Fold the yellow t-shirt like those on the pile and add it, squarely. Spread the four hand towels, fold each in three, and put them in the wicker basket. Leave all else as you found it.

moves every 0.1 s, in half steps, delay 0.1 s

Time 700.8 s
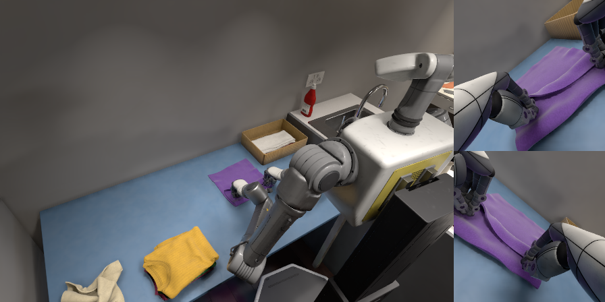C541 R570767489489598514440483578000t519551632i526557636m506550633r489555631e661682501 L533767469492599515545517412000t519447632i526442636m506449633r489444632e530711353

R502498500t501518491i493484493 Lt502481491
Rt501518491 Lt501483491i495517493m500502499
Rt501518491m500497498 Lt501483492i495516493
Rt501518491i497480492 Lt501483492
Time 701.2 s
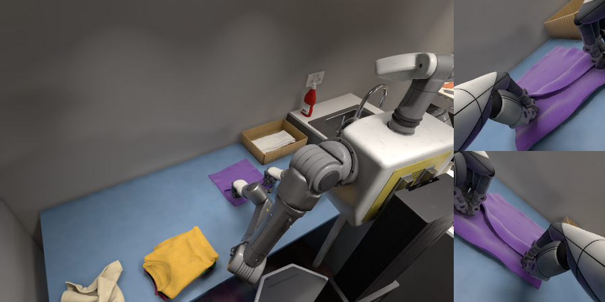C541 R570767489489598514440482578000t519552632i523559637m506548633r489551631e661683500 L533767469492598516545517412000t519447632i527442636m506449633r489444632e530711353

Rt502519490 Lt501482491i495517493
R500496500t502519491 L500498498t501482491
Rt501518491 Lt502482491i496518492
R502498498t501518491 Lt501482491
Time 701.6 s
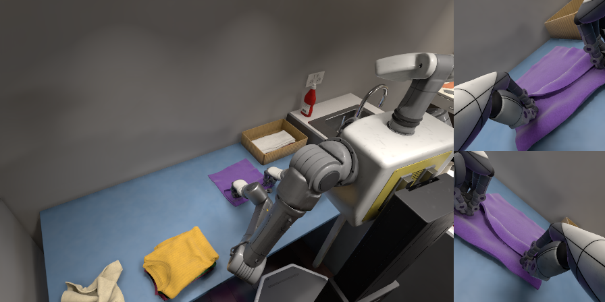C541 R570767489489598514440482578000t519552632i527557637m506548633r489551631e661683501 L532767469492598515545517412000t519447632i526441637m506449633r489444632e530711353

Rt501518491 L502498500t501482491
Rt501518491 Lt502482491m500503499
Rt501518491 Lt502481491
R502500500t501518491 L502500500t501482491i494516493
R500502500t501518491 L502502500t501484492i494515494m500502499
